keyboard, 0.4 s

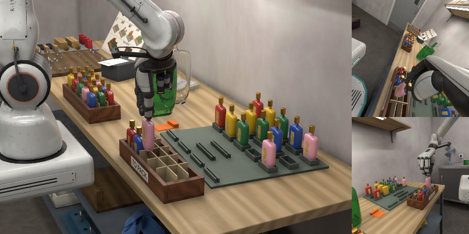R -75 542 1501, 0 100 4, -19 -4 98, 5, tips 22 53 176, 33 77 177, 9 81 178, -15 61 79, -31 59 72. Base. Camera 742, 0 35 94, 100 0 0

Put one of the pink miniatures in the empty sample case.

> a1 f6 q1 x5 thumb -2 0 0 middle 1 -1 -1
